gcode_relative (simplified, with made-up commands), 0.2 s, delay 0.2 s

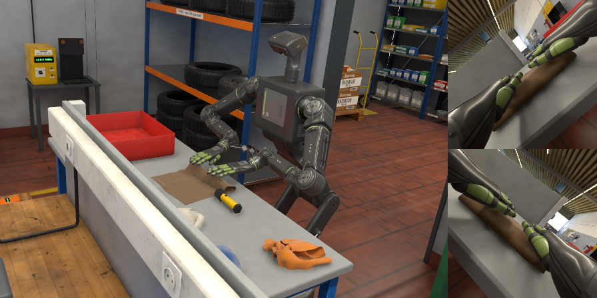R 383 -76 848, 47 16 -87, 82 29 50, 30, tips 55 104 75, 27 144 97, 4 153 102, -18 145 98, -40 123 85. L 367 56 848, 48 -8 -87, -86 14 -48, 29, tips 56 -104 74, 27 -144 97, 5 -153 102, -18 -145 97, -40 -123 85. Base. Camera 1341 1493 1670, -52 -78 -36, -85 53 8

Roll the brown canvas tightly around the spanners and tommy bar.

T1 G91 G1 X-2.6 Y-0.3 Z-9.4 A0.3 B-0.9 C0.0 S29.9
T2 G91 G1 X-2.5 Y-0.3 Z-10.3 A-0.3 B-0.8 C0.0 S28.9
